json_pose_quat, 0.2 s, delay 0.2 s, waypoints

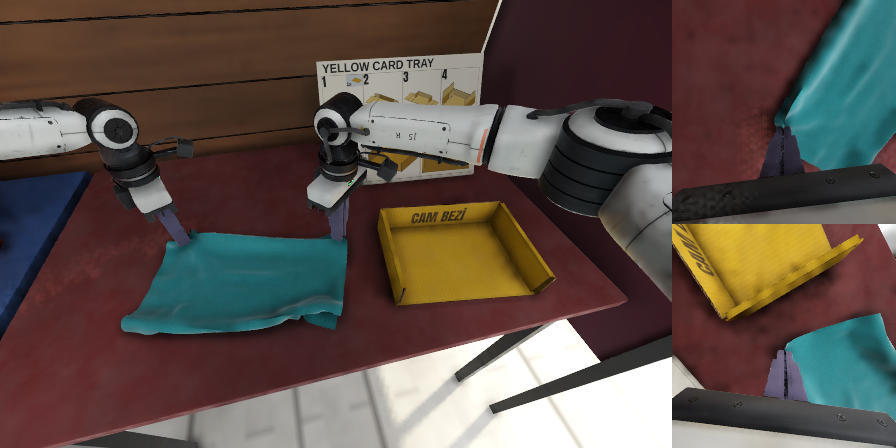R 526 -6 37, -1 0 -100, -84 54 1, 2. L 512 329 37, -1 0 -100, -79 -62 1, 2. Base. Head 0 49. Camera 148 0 496, 66 0 -75, 0 -100 0
{"right": {"position": [0.526, -0.006, 0.037], "rotation": [0.003, 0.478, -0.878, -0.002], "gripper": 0.002}, "left": {"position": [0.512, 0.329, 0.037], "rotation": [0.001, 0.900, -0.436, -0.004], "gripper": 0.002}, "base": [0.000, 0.000, 0.000], "head": [-0.001, 0.850]}

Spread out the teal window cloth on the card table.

{"right": {"position": [0.559, -0.005, 0.028], "rotation": [-0.019, 0.458, -0.889, 0.008], "gripper": 0.000}, "left": {"position": [0.544, 0.330, 0.028], "rotation": [-0.002, 0.898, -0.440, 0.004], "gripper": 0.000}, "base": [0.000, 0.000, 0.001], "head": [-0.002, 0.848]}
